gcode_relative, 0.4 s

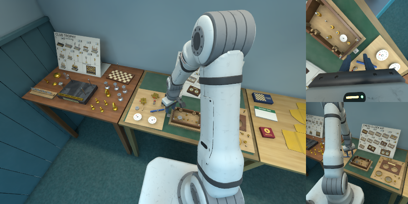R 474 162 90, -1 0 -100, -73 68 1, 38. Base. Camera -3 166 764, 60 13 -79, 21 -98 0

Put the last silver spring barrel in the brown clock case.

G91 G1 X5.2 Y90.3 Z0.3 A0.3 B-0.1 C-0.3 S37.8
